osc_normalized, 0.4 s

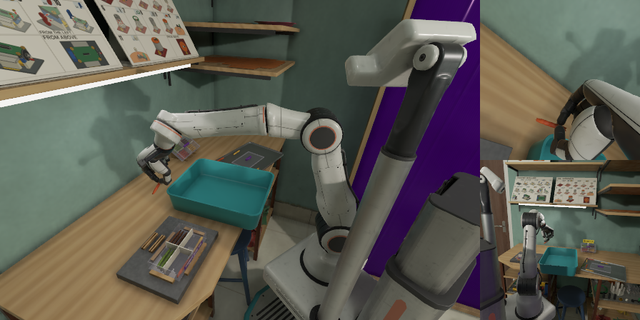R 558 398 144, 4 -21 -98, 93 37 -4, 0, tips 24 54 155, 26 78 157, 9 64 89, -14 61 79, -32 59 72. Base. Camera -177 585 652, 69 -52 -49, -58 -81 4

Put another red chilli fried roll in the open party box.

[-0.700, 0.167, 0.011, -0.106, -0.039, 0.086, 1.00, 0.000, 0.000, 0.000, 0.000, 0.000, 0.000, 0.000, 0.000, 0.000, 0.000, 0.000, 0.000, 0.000, 0.000, 0.000, 0.000, 0.000, 0.000]
